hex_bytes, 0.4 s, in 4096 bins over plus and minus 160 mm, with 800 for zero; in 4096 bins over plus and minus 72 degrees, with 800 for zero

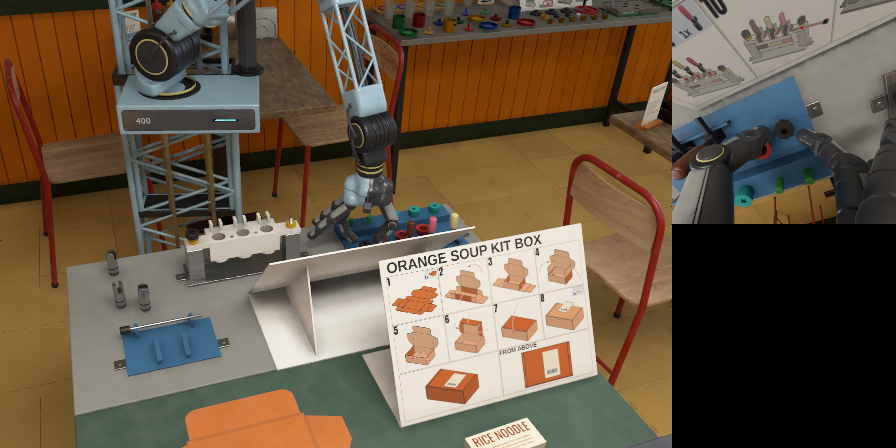R 102 942 1378, 1 100 0, -99 1 12, 34, tips 0 -30 176, 30 125 157, 0 27 178, -30 123 159. Base. Camera 1786, 2 55 83, 100 -3 0

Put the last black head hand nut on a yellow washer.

8038038B7800800800C6E800800800800800800800800800800800800800800800
